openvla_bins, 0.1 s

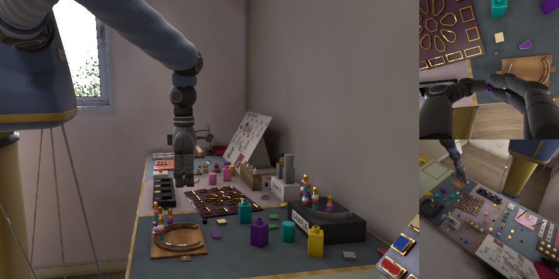R -70 135 962, 2 99 15, -1 15 -99, 4, tips 0 -16 158, 15 8 159, -15 15 160. Camera 393, -1 -99 -15

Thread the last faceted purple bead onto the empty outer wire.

127 130 109 128 142 131 3 128 128 128 128 128 128 128 128 128
